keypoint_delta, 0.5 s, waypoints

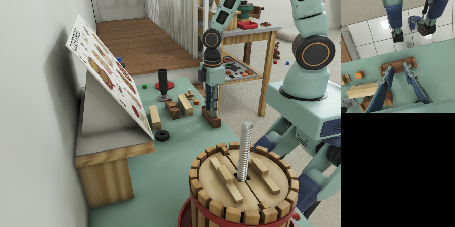R 132 503 894, 0 100 0, 29 0 -96, 32. Base. Camera 1317, -3 50 87, 100 5 0

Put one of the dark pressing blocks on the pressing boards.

R490442488509501470491501532
